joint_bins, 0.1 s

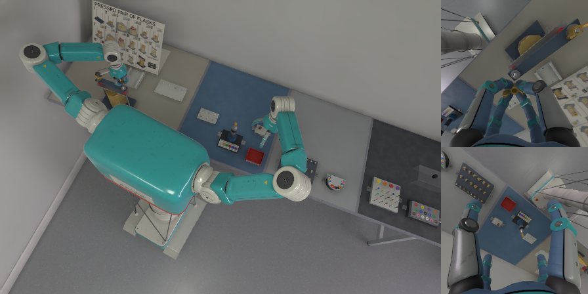R joints -16 134 31 112 -47 82 122, 337 -363 1281, 0 0 -100, 0 100 0, 126, tips 0 -73 123, 72 0 123, 0 72 123, -72 0 123. L joints 48 97 -49 132 -83 81 152, 311 381 1104, -2 -1 -100, -22 97 -1, 10, tips 0 12 123, 12 0 122, 0 -12 123, -12 0 123. Torso joints 582. Base. Camera -293 -350 2419, 38 10 -92, 47 -88 10

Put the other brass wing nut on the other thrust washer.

128 128 128 128 128 128 128 255 128 128 128 128 128 128 128 128 128 128 128 128 125 126 126 127 124 126 129 0 128 128 128 128 128 128 128 128 128 128 128 128 128 128 128 128
